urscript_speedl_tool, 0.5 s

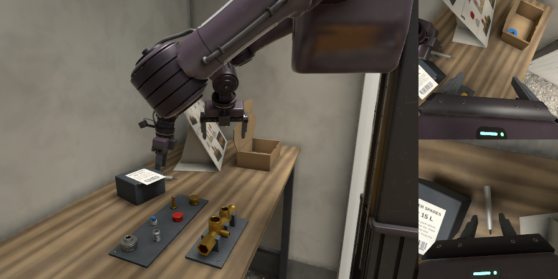R -188 379 967, -18 98 3, 17 0 98, 48. L 41 228 847, 1 86 51, 100 0 -3, 110. Base. Camera 1276, -1 28 96, 100 2 0

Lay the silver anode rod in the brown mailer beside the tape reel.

speedl(in_tool([0.001, 0.000, 0.075, 0.00, -0.01, 0.02]), a=5) # right
rq_move(237) # right
speedl(in_tool([0.000, 0.000, 0.000, 0.00, 0.00, 0.00]), a=5) # left
rq_move(0) # left
set_base([0.000, 0.000, 0.000])
